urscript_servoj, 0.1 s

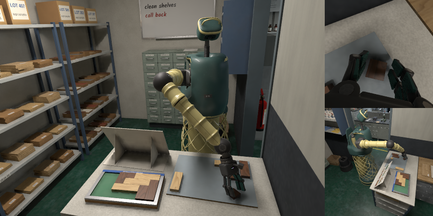R joints 104 11 44 87 84 28 49, 872 77 49, 38 26 -89, 56 -83 0, 64. Torso joints 756. Base. Camera 1777 -173 860, -93 -10 -36, -9 99 -5
servoj([1.8155, 0.1946, 0.7750, 1.5100, 1.4656, 0.4844, 0.8607])
rq_move(110)
set_torso([0.756])
set_base([0.000, 0.000, 0.0000])

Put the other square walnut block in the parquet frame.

servoj([1.8143, 0.1934, 0.7756, 1.5081, 1.4670, 0.4845, 0.8596])
rq_move(167)
set_base([0.000, 0.000, 0.0002])
